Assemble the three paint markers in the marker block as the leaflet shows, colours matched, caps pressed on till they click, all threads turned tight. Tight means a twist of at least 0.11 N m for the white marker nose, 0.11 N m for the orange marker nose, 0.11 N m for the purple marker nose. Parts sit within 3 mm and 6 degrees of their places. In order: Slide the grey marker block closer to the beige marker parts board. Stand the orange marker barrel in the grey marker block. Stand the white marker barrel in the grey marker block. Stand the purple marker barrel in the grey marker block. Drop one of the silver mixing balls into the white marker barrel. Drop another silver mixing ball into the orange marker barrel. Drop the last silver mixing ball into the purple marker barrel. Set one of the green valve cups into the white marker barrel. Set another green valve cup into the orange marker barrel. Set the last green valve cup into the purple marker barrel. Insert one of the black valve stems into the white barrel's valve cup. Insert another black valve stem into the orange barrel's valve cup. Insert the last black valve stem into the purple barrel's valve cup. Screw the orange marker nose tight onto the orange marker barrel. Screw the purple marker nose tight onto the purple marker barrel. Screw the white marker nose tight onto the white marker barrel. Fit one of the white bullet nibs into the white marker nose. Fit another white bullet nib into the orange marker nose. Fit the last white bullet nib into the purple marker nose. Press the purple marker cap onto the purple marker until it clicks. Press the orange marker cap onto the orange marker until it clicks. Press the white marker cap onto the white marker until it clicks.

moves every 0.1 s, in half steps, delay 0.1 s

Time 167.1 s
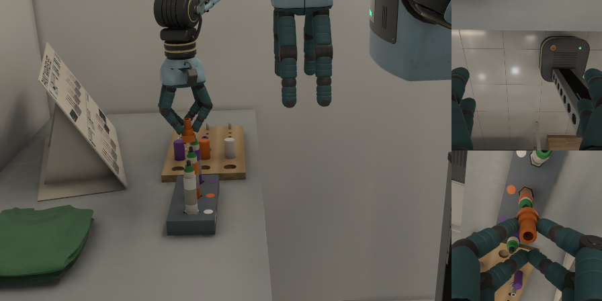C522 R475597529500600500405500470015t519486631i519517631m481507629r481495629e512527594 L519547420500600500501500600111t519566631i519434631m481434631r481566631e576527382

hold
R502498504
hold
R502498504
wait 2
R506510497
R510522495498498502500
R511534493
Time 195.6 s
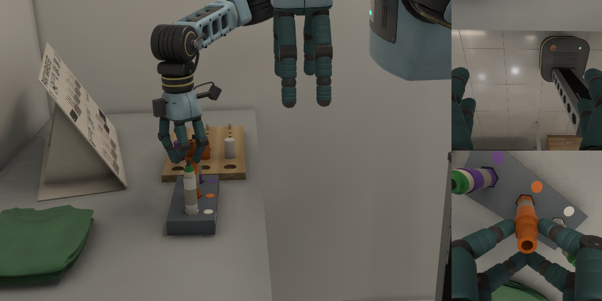C522 R473610520500600500553499415018t519483630i519517630m481505626r481495626e512547586 L519547420500600500501500600111t519566631i519434631m481434631r481566631e576526382

hold
R501498506
hold
hold
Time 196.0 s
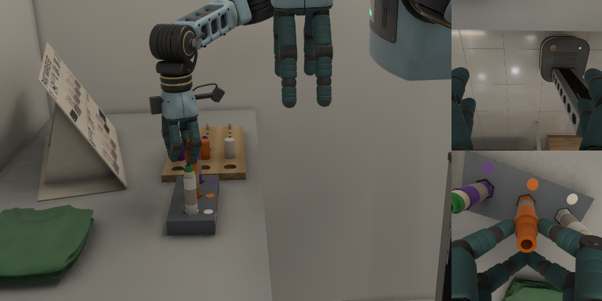C522 R472610522500600500532499405019t518483630i519517630m481505626r481495626e512546587 L519547420500600500501500600111t519566631i519434631m481434631r481566631e576526382

hold
R502498504500512500500
R500498504500520500500
R500498504500520500500
hold
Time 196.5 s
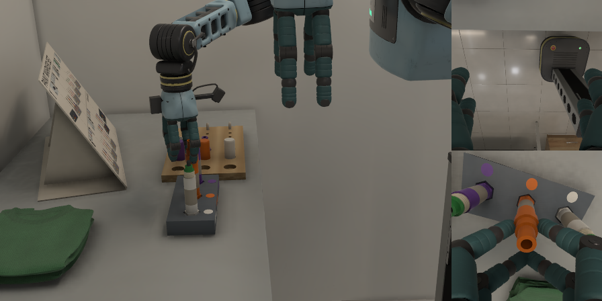C522 R472610522500600500526499404019t518483630i519517630m481505626r481495626e513547587 L519547420500600500501500600111t519566631i519434631m481434631r481566631e576526382

hold
hold
hold
Rt500512495i500480491m500489494r500511494
Rt501500500i500501500m500499500r500499500
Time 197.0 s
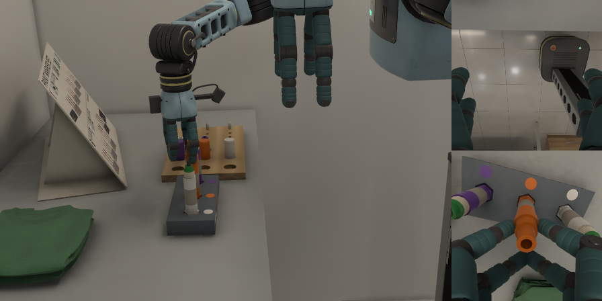C522 R472610522500600500523499403019t518482630i519517630m481505626r481495626e513547587 L519547420500600500501500600111t519566631i519434631m481434631r481566631e576526382

Rt500498500i500502500m500502500r500498500
Rt500497500i500503500m500503500r500497500
Ri500502500m500503500
hold
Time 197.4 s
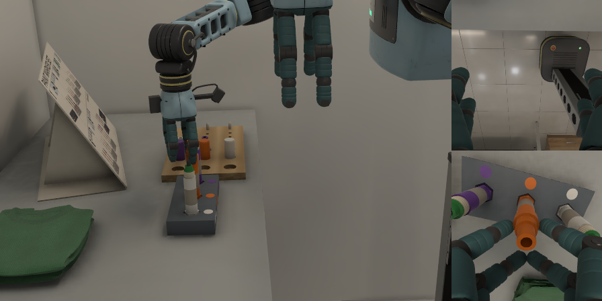C522 R472610522500600500522499403025t518479630i519520631m481508626r481492626e513547587 L519547420500600500501500600111t519566631i519434631m481434631r481566631e576526382

Rm500506502r500494502
Rt501500501i500501500m500509503r500490503
R502490504t501499501m500510504r500489504
R502474504i500501500m500509503r500491503
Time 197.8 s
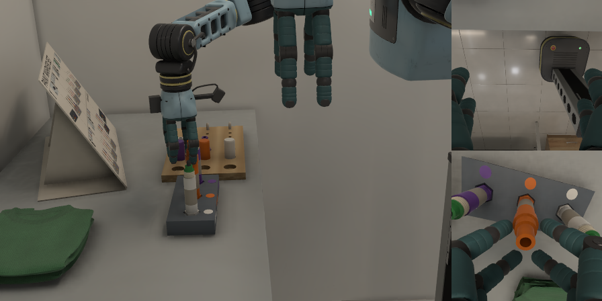C522 R472610522500600500522499403027t518478630i519521631m481514628r481485628e513547587 L519547420500600500501500600111t519566631i519434631m481434631r481566631e576526382

R502452502i500501500m500506502
R502430502500496500500m500504501r500496501
R503422508500486500500
R506426516500470500500
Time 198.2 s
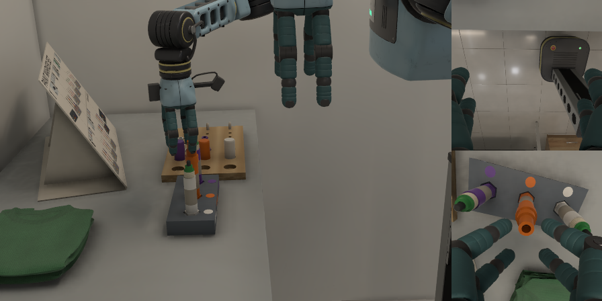C522 R472603522500600499523499403028t519478631i519522631m481521631r481478631e512544588 L519547420500600500501500600111t519566631i519434631m481434631r481566631e576526382

R508442535500448500500
R512460559500424500500
R514478581500400500500
R519494593502380500500
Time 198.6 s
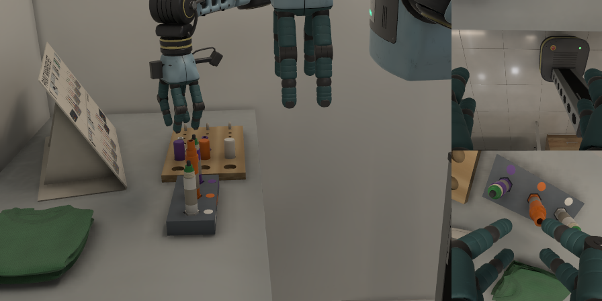C522 R473594528500600499550500414029t519478631i519522631m481522631r481477631e513540593 L519547420500600500501500600111t519566631i519434631m481434631r481566631e576526382

R524508596502366500500
R526516596502360500500
R528522596500356500500
R530524596500356500500
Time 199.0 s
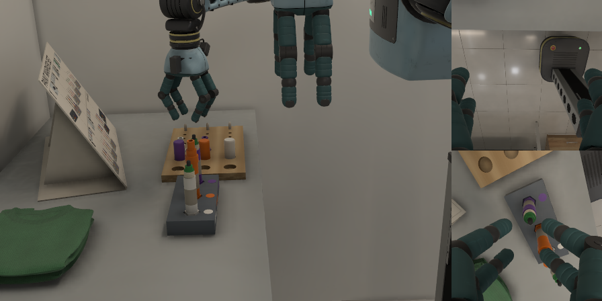C522 R476595543500600500595500468029t519478631i519522631m481522631r481477631e518538605 L519547420500600500501500600111t519566631i519434631m481434631r481566631e576526382

R530528598500356500500
R528530598500356500500
R524532600500356500500
R522534604502356500500
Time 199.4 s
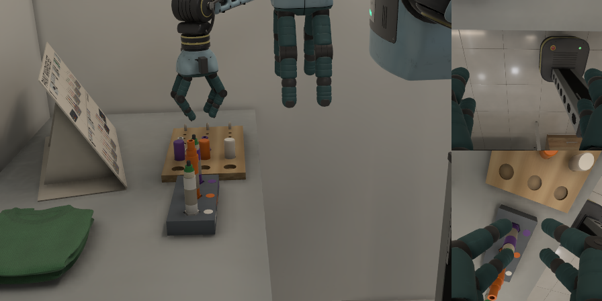C522 R480599558500600499590500544029t519478631i519523631m481522631r481477631e527538616 L519547420500600500501500600111t519566631i519434631m481434631r481566631e576526382

R519536609502356500500
R517540613502356500500e561488546
R512544617500356500500e560486542
R508550622500356500500
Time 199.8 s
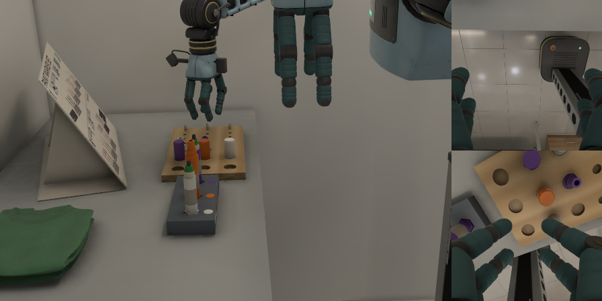C522 R483605575500600500532500595029t519478631i519523631m481522631r481477631e537537625 L519547420500600500501500600111t519566631i519434631m481434631r481566631e576526382

R504556620500366500500
R503560610500382500500
R501558588500406500500
R500550562500432502500
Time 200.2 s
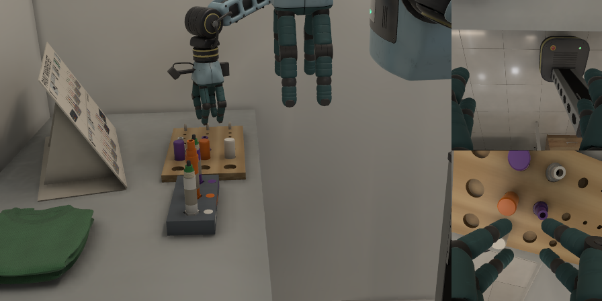C522 R483614593501600500463501593029t519478631i519523631m481522631r481477631e546536630 L519547420500600500501500600111t519566631i519434631m481434631r481566631e576526382

R500536536500458502500
hold
hold
R502500502
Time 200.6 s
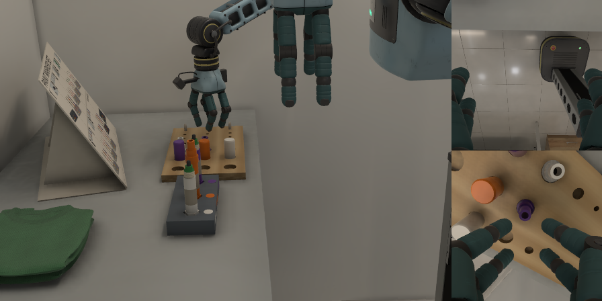C522 R483620599500600500442501581029t519478631i519523631m481522631r481477631e547537631 L519547420500600500501500600111t519566631i519434631m481434631r481566631e576526382

hold
hold
R502520498
R502542496
R504558496
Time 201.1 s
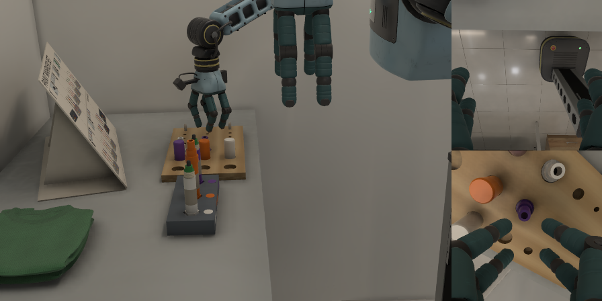C522 R483621599500600500441500581029t519478631i519523631m481522631r481477631e547537631 L519547420500600500501500600111t519566631i519434631m481434631r481566631e576526382

R504562496502498500500
R502550498
R502536500
R502518500500500502500
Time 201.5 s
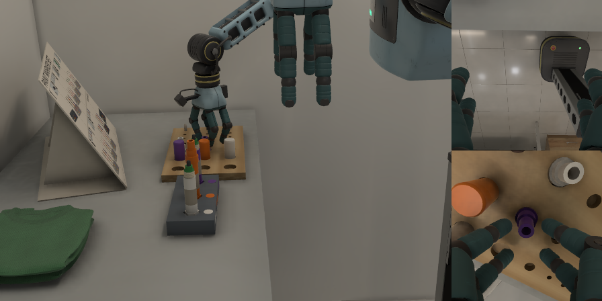C522 R483631599501600500441500581029t519478631i519523631m481522631r481477631e545541629 L519547420500600500501500600111t519566631i519434631m481434631r481566631e576526382

hold
hold
hold
hold
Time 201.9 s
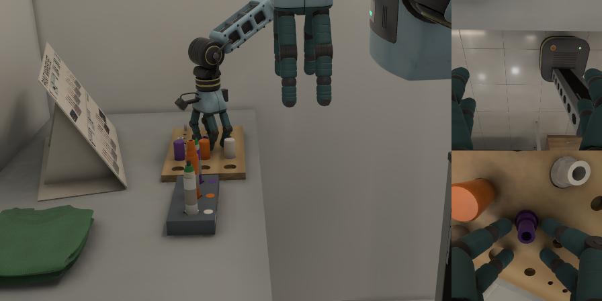C522 R483632599500600500441500581029t519478631i519523631m481522631r481477631e544542628 L519547420500600500501500600111t519566631i519434631m481434631r481566631e576526382

hold
hold
hold
R500500500
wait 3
Rt500504500i500496500m500495500r500505500
R504498500
Rt500504500i500496500m500495500
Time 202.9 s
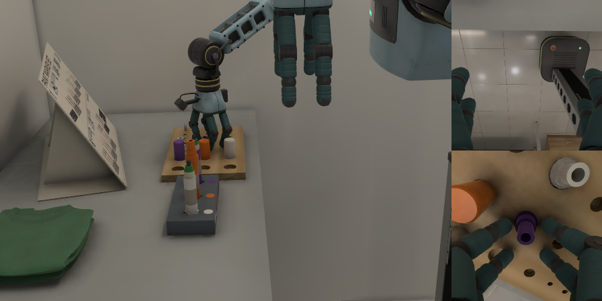C522 R483632599500600500441500581027t519479631i519522631m481521631r481478631e544542628 L519547420500600500501500600111t519566631i519434631m481434631r481566631e576526382

Rt500504500i500496500m500495500r500505500
Rt500504500i500496500m500495500r500504500
Rt500504500i500496500m500495500r500504500
Rt500499500i500501500m500495500r500505500
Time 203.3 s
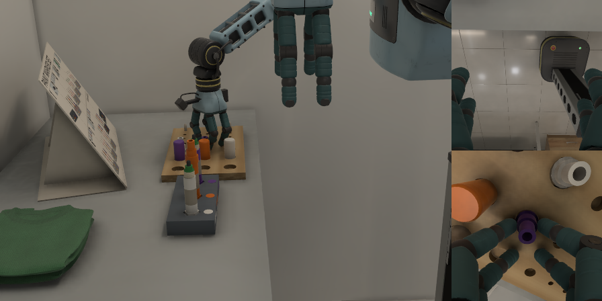C522 R483632598500600500441500581018t519483631i519518631m481515631r481484631e544542628 L519547420500600500501500600111t519566631i519434631m481434631r481566631e576526382

Rt500499500i500501500m500495500
Rm500497500r500504500
Rt500504499i500494499m500497499r500503499
Rt500508498i500489497m500493497r500507497
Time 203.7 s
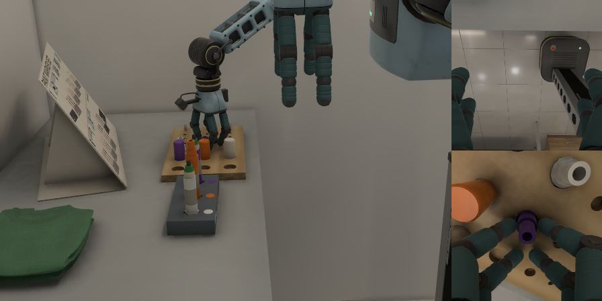C522 R483632599500600500441500581019t519483631i519518631m481510631r481489631e544542628 L519547420500600500501500600111t519566631i519434631m481434631r481566631e576526382

Rt500510497i500485495m500489495r500510495
R502496500
R502484500t500509497i500486495r500507497
R500466500
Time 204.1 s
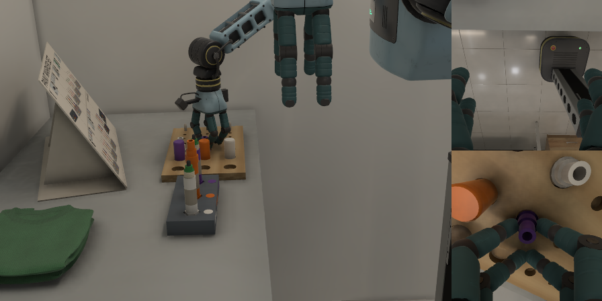C522 R483632598500600500441500581015t519485631i519516631m481505629r481493629e544542628 L519547420500600500501500600111t519566631i519434631m481434631r481566631e576526382

R500442496500494500500
R499424490500484500500
R497408470500466500500
R493402450500452498500
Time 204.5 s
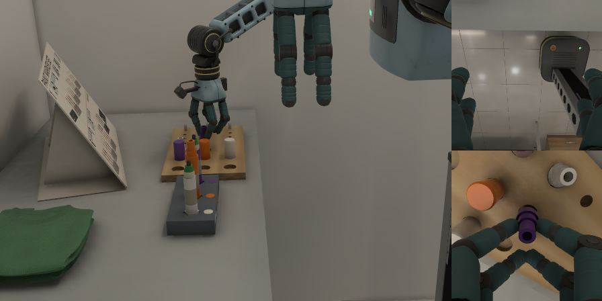C522 R483623598500600500437499578015t519485631i519516631m481505629r481493629e546539630 L519547420500600500501500600111t519566631i519434631m481434631r481566631e576526382

R489404427500436498500
R485410411500424498500e460478482
R482420399500416498500
R481428391500412500500
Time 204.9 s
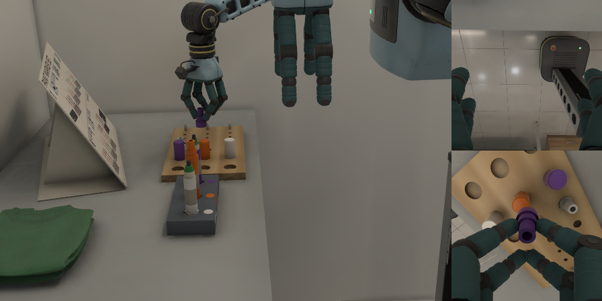C522 R481608587500600500415500552015t519485631i519516631m481505629r481493629e544536629 L519547420500600500501500600111t519566631i519434631m481434631r481566631e576526382

R480438383500412500500
R482444379498412500500
R482454375498416498500
R482462377498424500500
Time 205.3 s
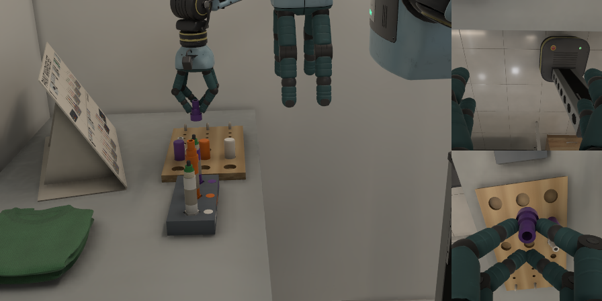C522 R478599568500600501400500506015t519485631i519516631m481505629r481493629e533534623 L519547420500600500501500600111t519566631i519434631m481434631r481566631e576526382

R487476387500438500500
R490490402500452500500
R495504428500468500500
R497514454498480500500
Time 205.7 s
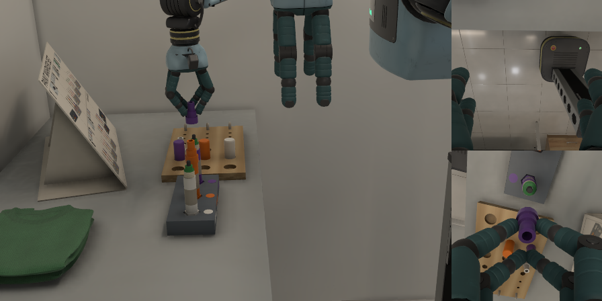C522 R475595551501600501404501473015t519485631i519516631m481505629r481493629e523533612 L519547420500600500501500600111t519566631i519434631m481434631r481566631e576526382

R500516478
hold
hold
hold
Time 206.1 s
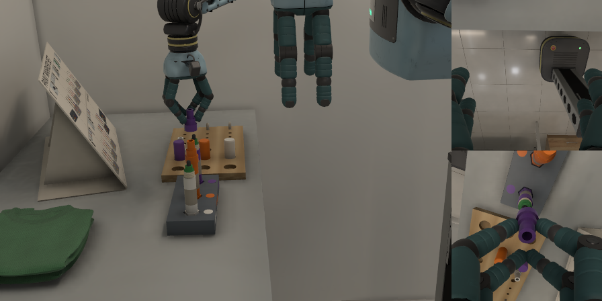C522 R475597546501600500406501467015t519485631i519516631m481505629r481493629e520535608 L519547420500600500501500600111t519566631i519434631m481434631r481566631e576526382

hold
R506510497
R510522495
R510532495
R510534497
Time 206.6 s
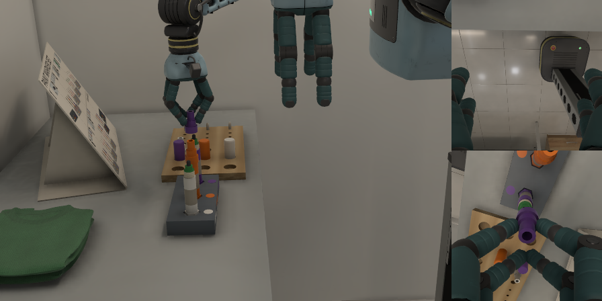C522 R475599546500600500406500467015t519485631i519516631m481505629r481493629e520535608 L519547420500600500501500600111t519566631i519434631m481434631r481566631e576526382

R506530499
R504524500
R502518502
R502514502
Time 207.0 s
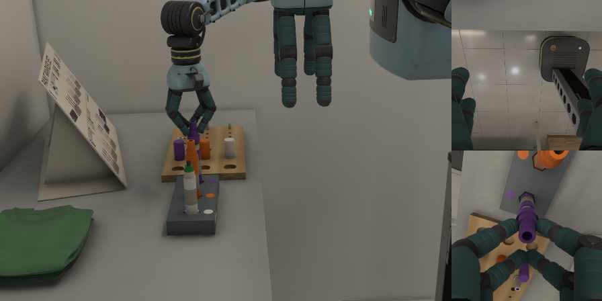C522 R476604545500600500406500467015t519485631i519516631m481505629r481493629e520537607 L519547420500600500501500600111t519566631i519434631m481434631r481566631e576526382

hold
hold
hold
hold
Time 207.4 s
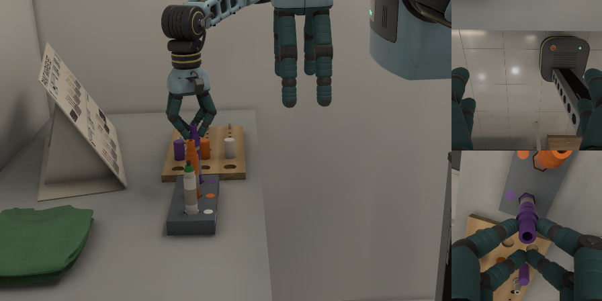C522 R476605545500600500406500467015t519485631i519516631m481505629r481493629e520538607 L519547420500600500501500600111t519566631i519434631m481434631r481566631e576526382

R506502503500528500500e500496502
R513502505500558500500
R519502504500598500500
R524500502500626500500
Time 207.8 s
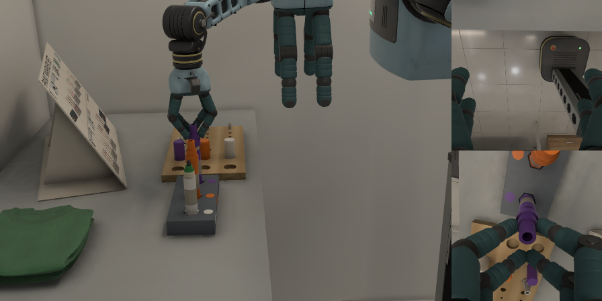C522 R477605545500600500401500483015t519485631i519516631m481505629r481493629e520538607 L519547420500600500501500600111t519566631i519434631m481434631r481566631e576526382

R528500497500646500500
R527500491500654500500
R525502485500658500500
R522502480500656500500
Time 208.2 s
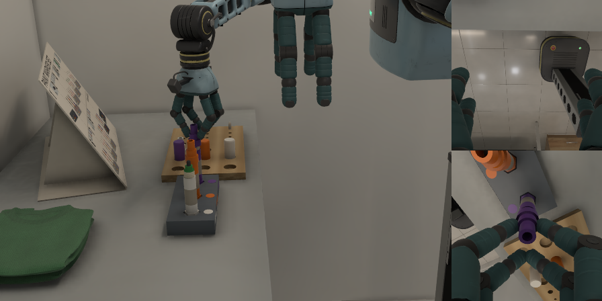C522 R480605545500600499417500556015t519485631i519516631m481505629r481493629e521539609 L519547420500600500501500600111t519566631i519434631m481434631r481566631e576526382

R516502476500656500500
R512502475500656500500e490510483
R505502473500658500500
R499502474500658500500
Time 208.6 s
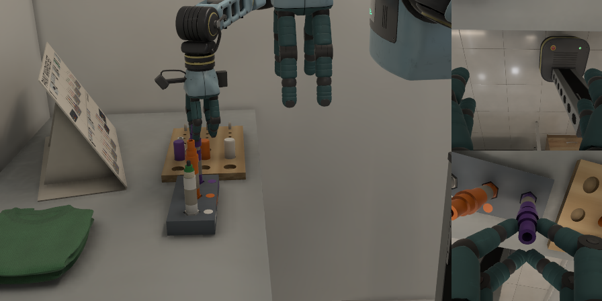C522 R482606541499600500488500599015t519485631i519516631m481505629r481493629e521542607 L519547420500600500501500600111t519566631i519434631m481434631r481566631e576526382

R493500475500658500500
R488500477500656500500
R482500480500656500500
R478502484500656500500
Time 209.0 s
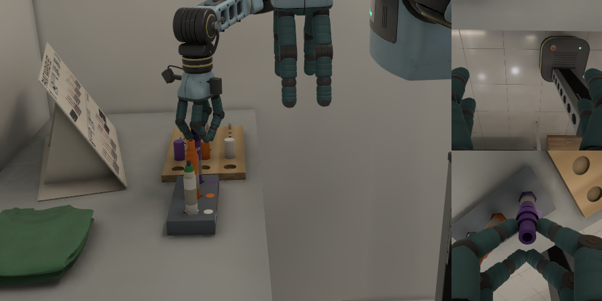C522 R481606537499600501567500574015t519485631i519516631m481505629r481493629e519544604 L519547420500600500501500600111t519566631i519434631m481434631r481566631e576526382

R475502490498656500500
R476502496498656500500
R474500505500656500500
R475502509500656500500
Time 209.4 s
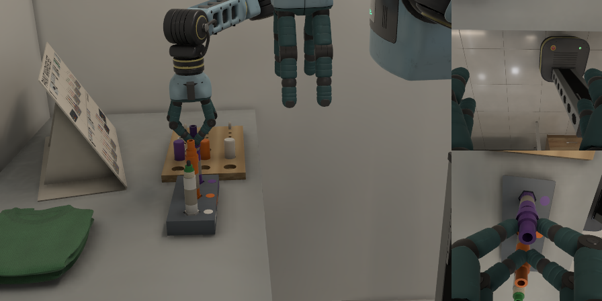C522 R477606535500600500600500499015t519485631i519516631m481505629r481493629e518546600 L519547420500600500501500600111t519566631i519434631m481434631r481566631e576526382

R477502514500656500500
R482502520500654500500
R488500521500638500500
R492500521500614500500
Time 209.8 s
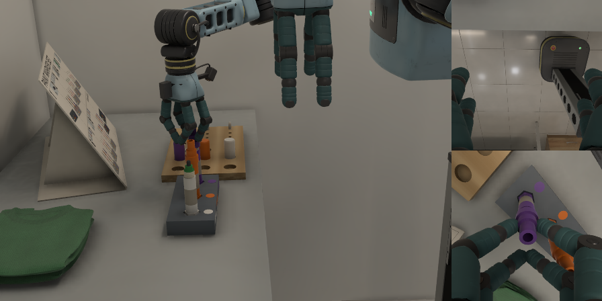C522 R473606537501600500566500424015t519485631i519516631m481505629r481493629e518549599 L519547420500600500501500600111t519566631i519434631m481434631r481566631e576526382

R498500516500576500500
hold
R502500504500516502500
hold
